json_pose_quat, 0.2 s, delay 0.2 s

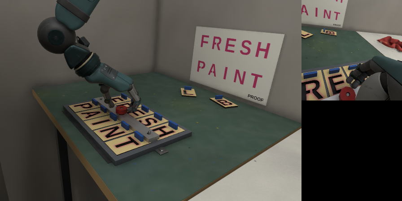R 227 -270 51, 40 -1 -91, -4 -100 -1, 41, tips 15 19 124, 24 75 126, 6 74 125. Base. Camera -320 -415 285, 93 11 -36, 14 -99 5
{"arm": {"position": [0.227, -0.270, 0.051], "rotation": [0.002, 0.978, -0.021, 0.206], "gripper": 0.041, "thumb": [0.015, 0.019, 0.124], "index": [0.024, 0.075, 0.126], "middle": [0.006, 0.074, 0.125]}, "base": [0.000, 0.000, 0.000]}

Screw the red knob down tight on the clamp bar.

{"arm": {"position": [0.229, -0.272, 0.080], "rotation": [0.001, 0.982, 0.000, 0.191], "gripper": 0.061, "thumb": [0.015, 0.009, 0.124], "index": [0.024, 0.085, 0.126], "middle": [0.006, 0.084, 0.125]}}
